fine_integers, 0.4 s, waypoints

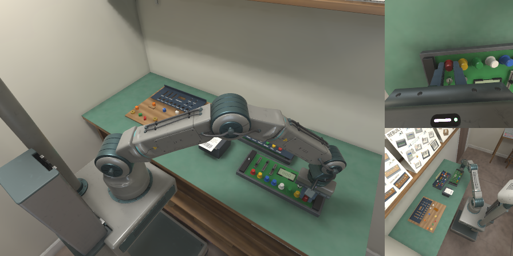R 413 -546 49, 0 1 -100, 1 100 1, 19. Base. Camera -138 -483 820, 56 46 -69, 59 -81 -6
41334,-54634,4880,-106,-31382,-109,1873,0,0,0

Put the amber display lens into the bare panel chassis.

41507,-53036,8335,-107,-31381,-112,1873,9,-1,-3
